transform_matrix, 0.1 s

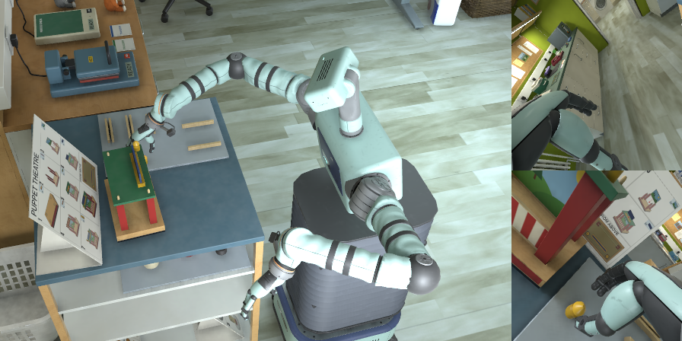R 661 -348 63, 0 0 -100, 100 0 0, 42, tips 13 12 104, 18 67 105, 4 67 105. L 462 402 204, 0 0 -100, -91 -42 0, 81, tips 13 10 103, 18 -89 104, 3 -90 105. Base. Camera 721 1164 1525, -20 -66 -72, -96 27 3
right matrix: 0.000 1.000 0.000 0.661 1.000 0.000 0.001 -0.348 0.001 0.000 -1.000 0.063; gripper: 0.042; thumb: 0.013 0.012 0.104; index: 0.018 0.067 0.105; middle: 0.004 0.067 0.105
left matrix: 0.421 -0.907 0.000 0.462 -0.907 -0.421 0.001 0.402 -0.001 0.000 -1.000 0.204; gripper: 0.081; thumb: 0.013 0.010 0.103; index: 0.018 -0.089 0.104; middle: 0.003 -0.090 0.105
base: 0.000 0.000 0.000

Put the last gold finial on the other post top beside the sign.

right matrix: 0.000 1.000 0.000 0.661 1.000 0.000 0.001 -0.348 0.001 0.000 -1.000 0.053; gripper: 0.036; thumb: 0.013 0.017 0.104; index: 0.018 0.062 0.105; middle: 0.004 0.062 0.105
